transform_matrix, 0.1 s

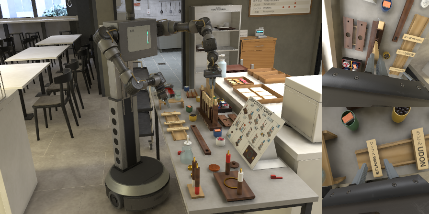R 273 127 93, 22 30 -93, 80 -61 0, 48. L 611 209 278, 0 0 -100, -62 -78 0, 8. Base. Camera 1722 -1397 855, -66 66 -35, 71 70 -3
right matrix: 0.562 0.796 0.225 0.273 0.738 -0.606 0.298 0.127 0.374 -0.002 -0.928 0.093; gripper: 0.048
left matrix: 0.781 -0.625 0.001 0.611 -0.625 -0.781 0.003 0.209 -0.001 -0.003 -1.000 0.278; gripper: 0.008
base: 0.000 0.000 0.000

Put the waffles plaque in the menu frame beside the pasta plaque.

right matrix: 0.577 0.790 0.206 0.263 0.746 -0.613 0.261 0.122 0.332 0.003 -0.943 0.066
left matrix: 0.781 -0.625 0.001 0.611 -0.625 -0.781 0.003 0.210 -0.001 -0.003 -1.000 0.278; gripper: 0.000
